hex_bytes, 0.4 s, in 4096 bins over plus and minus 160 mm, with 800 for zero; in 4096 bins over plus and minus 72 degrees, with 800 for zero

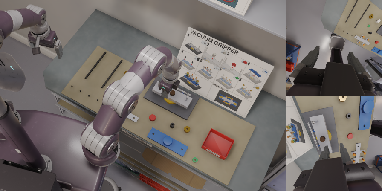R 152 1480 804, 0 100 -1, -49 -1 -87, 36. L -348 1257 859, 1 100 0, 97 0 -25, 94. Base. Camera 1627, 3 88 47, 100 -3 0

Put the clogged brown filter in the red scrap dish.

87D5B08A68028038009D07FB8067FD800800800000800800800
